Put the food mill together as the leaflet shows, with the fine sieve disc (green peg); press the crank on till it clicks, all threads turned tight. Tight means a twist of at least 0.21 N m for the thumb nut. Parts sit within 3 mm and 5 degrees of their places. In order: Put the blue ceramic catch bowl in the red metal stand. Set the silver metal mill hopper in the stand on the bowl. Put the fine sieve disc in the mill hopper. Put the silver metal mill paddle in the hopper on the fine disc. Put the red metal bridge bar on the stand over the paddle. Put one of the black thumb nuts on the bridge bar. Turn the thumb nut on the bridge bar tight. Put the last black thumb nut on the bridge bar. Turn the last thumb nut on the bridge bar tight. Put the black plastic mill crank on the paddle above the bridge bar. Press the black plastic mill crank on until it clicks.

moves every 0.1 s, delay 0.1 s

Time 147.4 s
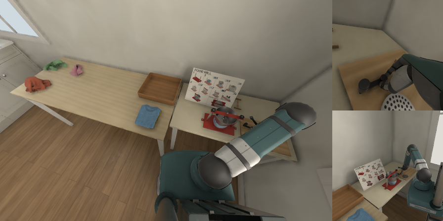C556 R678712349495596527599500516007t515530624i516560625m507543571e613587304 E502556

hold
R499500500m500500497
R499490500
R499476501t501511497i501490497m500500497
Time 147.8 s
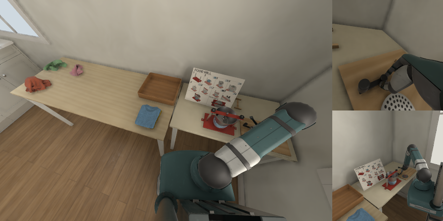C556 R678712349495596527599500516007t515530624i516560625m507544567e613587304 E502556

R493463505500499500500t501507499i501494499m500500497
R485457510500497500500t501505499i501495499m500501498
R477457515500495500500
R472458518500494500500t501507499i501493498
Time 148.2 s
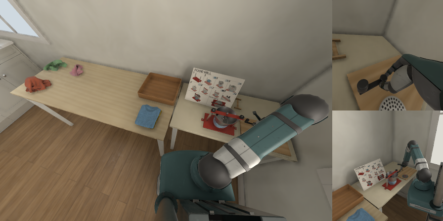C556 R674696352495596527598500519008t515530624i516561626m507544564e608575303 E502556

R468459519500494500500t501508498i501491497m500500499
R466460517500494500500t501510498i501490497
R463462515500494500500t502511497i502489497
R460464512500494501500t502513496i502488496
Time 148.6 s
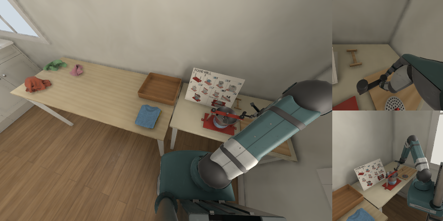C556 R660678359493596527596499528008t515530624i515561625m507544563e596560302 E502556

R456468508500494501500m500501499
R452472506500493501500
R449478504499492500500
R448484502500492500500
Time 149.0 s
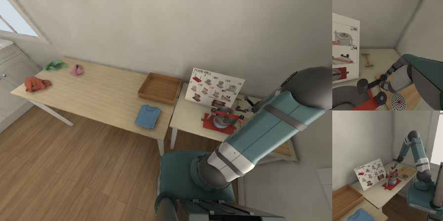C556 R641665362490596526593499537008t516530624i516560625m507545563e582548298 E502556

R446492502500492501500
R447500502500492501500
R458510502499493501500
R471516502499495501500
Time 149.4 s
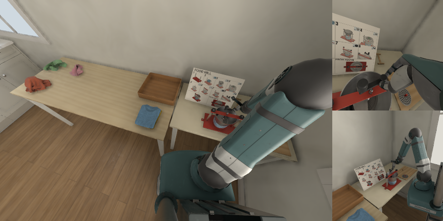C556 R619662362487596525588499548008t516530624i516560625m507545562e570541294 E502556

R485512503t501510497i502490497
R495504502500499500500t501506498i501494498
Rt501505499i501495499m500499501
R499500500m500499502
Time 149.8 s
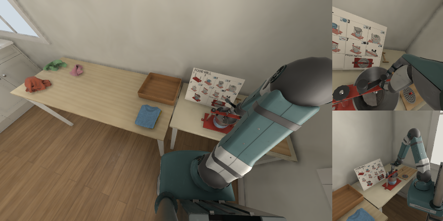C556 R614666362486596523586500551008t516530624i516561625m507545563e569541296 E502556

hold
hold
R500501499503504502500
R501503497506509504500
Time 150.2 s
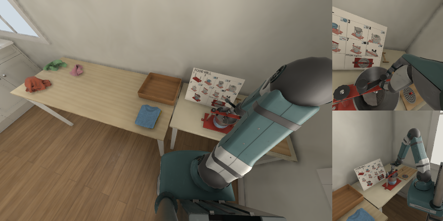C556 R614666362486596524586500551008t516530624i516561626m507544564e569541296 E502556

R502504496508510504500
R501503497507509503500
R501503498505506502500
R500503499
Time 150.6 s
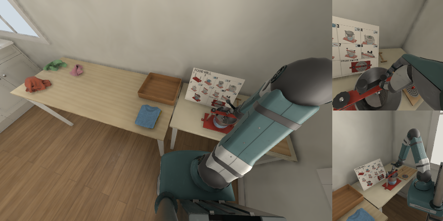C556 R614668361485592536593500538008t516530624i516561626m507544564e571542297 E502556

R500505500
R500507500
R500509500
R500510500
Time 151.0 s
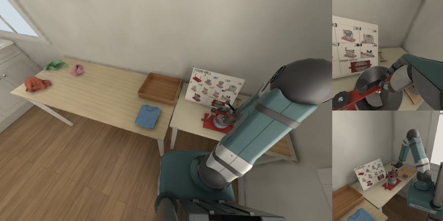C556 R614670361485592537593500538008t516530624i516561626m507544564e572543299 E502556

R500506500
hold
Rt501507498i501493498
Rt501509498i501492497
Rt501507498i501493498m500500499
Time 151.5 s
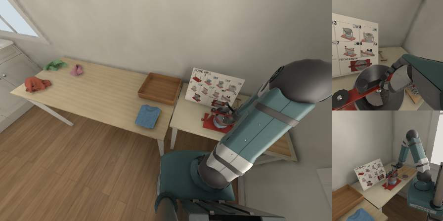C556 R614672361485592537593500538008t516530624i516561625m507544564e573545300 E502556

Rt500502500i500498500m500500499
Rt500499500i500501500m500500501
Rt500496500i500503500m500500501
Rt500495500i500505500
Rt500492500i500510500m500499503
Rt499494500i499507500m500498504
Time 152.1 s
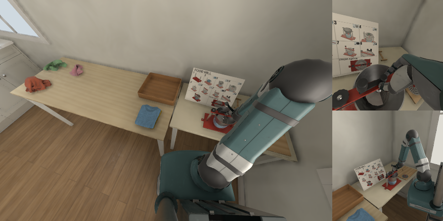C556 R614672361485592537593500538014t516525624i516565626m507544565e573545300 E502556

Rt499499500i499503499m499499507
R500499500m499500506
R499496502500499500500t500502500m500501505
R498492504m500500502
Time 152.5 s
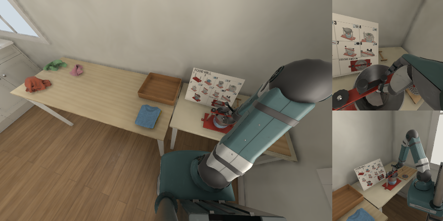C556 R614672361485592537593500538019t515523624i515570625m506543572e573545300 E502556

R498490503498497499500m500501502
R499490502495493497500t500505500i500496500
R500491503488485493500
R499494504482476489500
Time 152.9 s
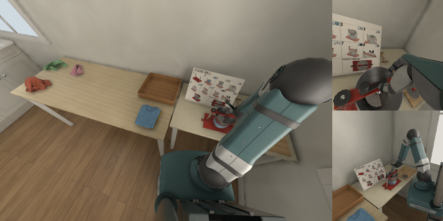C556 R613668362485594530589499545016t515526624i515569625m506544574e571543298 E502556

R498497504481470486500t500504500i500496500
R498499504483469485500t500504500
R498499503490480490500t500504500i500496500
R499501501t499504500i500496500
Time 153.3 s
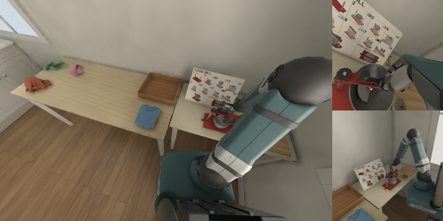C556 R613667362499600501563500578009t516531624i515564625m506544574e569542297 E502556

R500503500t499504500i500496500
R500506500500500500500t500504500i501496500
R499508500t500504500i500496500
R499509500t500504500i500501500
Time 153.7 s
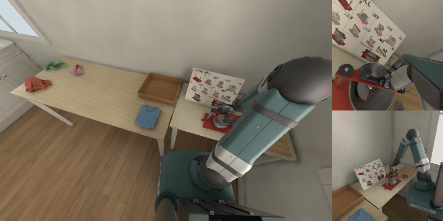C556 R613668363500600500561500579003t515535624i516560625m506544574e569542299 E502556

R500513500t501504500
R500517501t501504500
R500518501t501504500
R501519501t501504500
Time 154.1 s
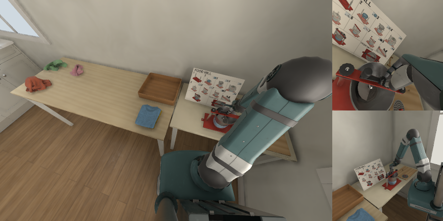C556 R614669363500600500561500580001t514537624i515562625m506544575e571543301 E502556

hold
R501519502t502505499i501494499
Rt502506498i501493498m500499498
Rm500499497
Rm500500497
hold
R500517501
R500512501m500500499
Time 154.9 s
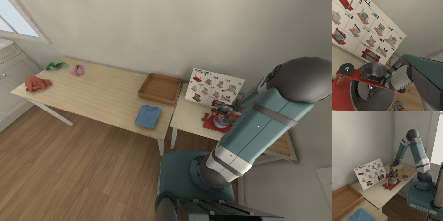C556 R614669363500600500561500579001t514536624i516561625m506544572e571543301 E502556

R500506501500500500500
R500500501m500500499
R500496501m500500499
R500496501t501500500i500501500m500499500
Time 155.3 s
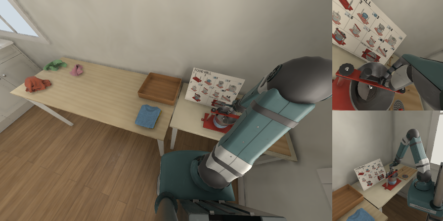C556 R613668362500600500561500580000t515538624i516559624m506544571e569542298 E502556

Rt500491501i499507501m500500502
Rt500486501i499512502
Rt500487501i499510501m500500502
Rt500492500m500500502
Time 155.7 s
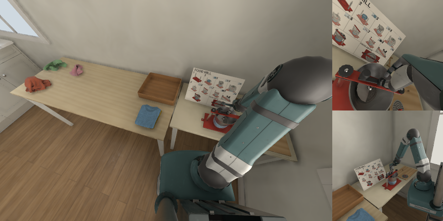C556 R613667363500600500561500580007t515532624i515564625m506544572e569542298 E502556

hold
hold
R500500500
hold
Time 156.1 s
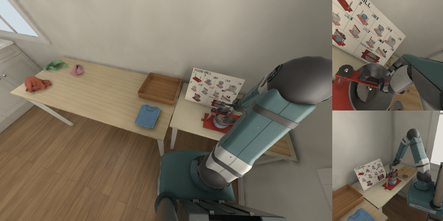C556 R613667363500600500561500579018t515524624i515570625m506544574e569542298 E502556

R500501500
R500505500
R500509500
R500510500
R500508500
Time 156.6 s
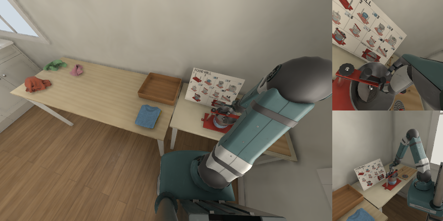C556 R613670363500600500561500579018t515524624i515570625m506544574e570543299 E502556

R500505500
hold
hold
Rt500506500i500495500
hold
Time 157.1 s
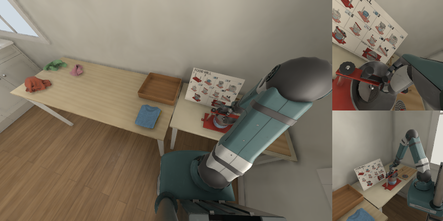C556 R613671363500600500561500579018t515524624i515570625m506544574e571544301 E502556

Ri500495500
Rt500504500i500494500
Rt500499500i500495500
hold
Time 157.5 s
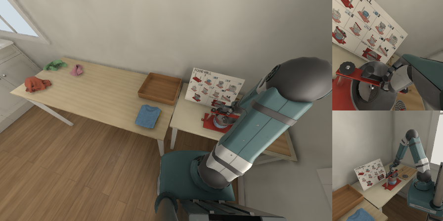C556 R613671363500600500561500579010t515529625i515564626m506544574e571544301 E502556

Rt501505498i501495498
Rt501512497i501492497m500500497
Rt502516496i502489496
Rm500500497
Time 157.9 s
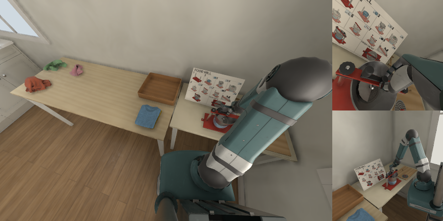C556 R613671363500600500561500580009t515529624i515561625m506544573e571544301 E502556

Ri502488496m500500497
R500497500m500500497
R500495500t501513496m500500497
R500494500
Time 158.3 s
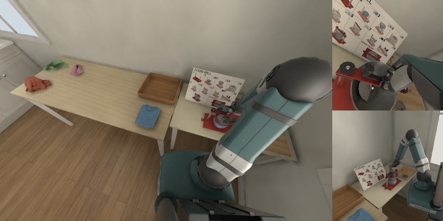C556 R613671363500600500561500580008t516530624i516561625m507544569e570544300 E502556

R500494500m500500497
R500495500
hold
Rm500500497
